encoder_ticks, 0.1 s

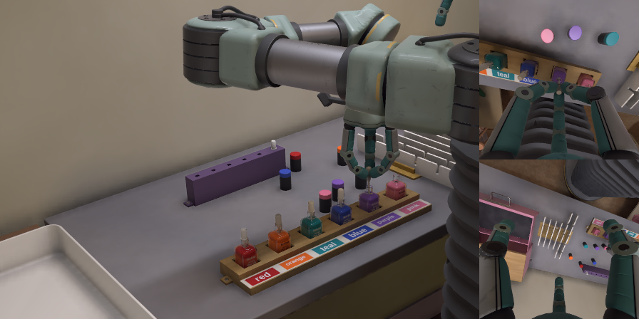R joints 109 32 -80 106 -116 131 120, 433 -130 300, 0 0 -100, 0 100 0, 142, tips 0 -82 147, 71 41 147, -71 41 147. L joints 93 36 -97 124 -123 101 23, 395 133 93, -1 0 -100, 83 -56 0, 4, tips 0 11 146, 10 -5 146, -7 -4 144. Torso joints 305. Base. Camera -531 749 616, 85 -34 -41, -40 -91 -6
3285,2414,1140,3256,723,3543,3418,142,0,-82,147,71,41,147,-71,41,147,3102,2460,943,3464,651,3202,2307,4,0,11,146,10,-5,146,-7,-4,144,305,0,0,2048

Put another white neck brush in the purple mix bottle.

3285,2414,1140,3256,723,3543,3418,142,0,-82,147,71,41,147,-71,41,147,3080,2459,931,3463,628,3187,2316,0,1,0,140,-1,5,138,0,0,140,305,0,0,2048
